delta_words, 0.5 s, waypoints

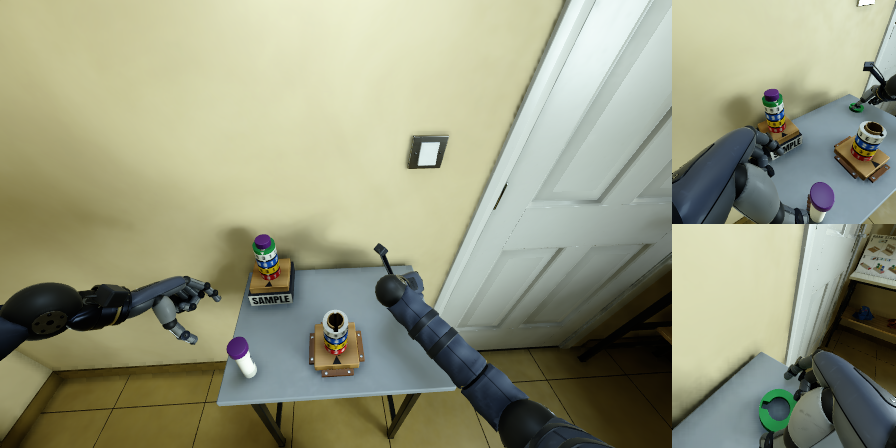R 188 646 481, -16 87 47, 95 0 32, 50, tips 15 2 125, 15 91 126, 6 44 74, -10 41 66, -21 39 60. L -263 469 273, 50 86 -8, -15 -1 -99, 51, tips 15 -2 125, 15 -92 126, 6 -44 74, -10 -40 66, -22 -39 60. Base. Camera 685, 0 64 76, 100 0 0

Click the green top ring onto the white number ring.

R down 15 tipaway 0 close 1t500500500i500500500m500500500r500500500l500500500 L right 0 open 1t500500500i500500500m500500500r500500500l500500500 B500500500
